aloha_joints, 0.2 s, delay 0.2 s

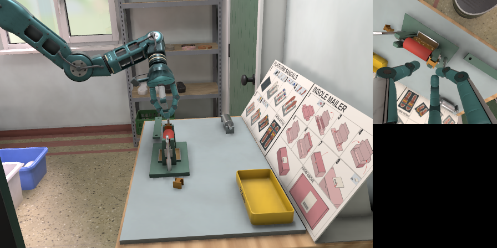R joints -18 36 73 -54 -109 -89, 578 39 1054, 14 -17 -97, -1 98 -18, 27, tips 0 -44 152, 10 6 152, -9 5 152. Torso joints 835. Base. Camera 650 -986 1413, -1 93 -37, 100 -1 -4
[-0.310, 0.627, 1.277, -0.939, -1.897, -1.559, 0.18, 0.000, -0.044, 0.152, 0.010, 0.006, 0.152, -0.009, 0.005, 0.152, 0.835, 0.000, 0.000, 0.000]

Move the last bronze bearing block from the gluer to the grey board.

[-0.310, 0.610, 1.165, -0.908, -1.820, -1.453, 0.19, 0.000, -0.044, 0.152, 0.009, 0.005, 0.152, -0.009, 0.005, 0.152, 0.835, 0.000, 0.000, 0.000]
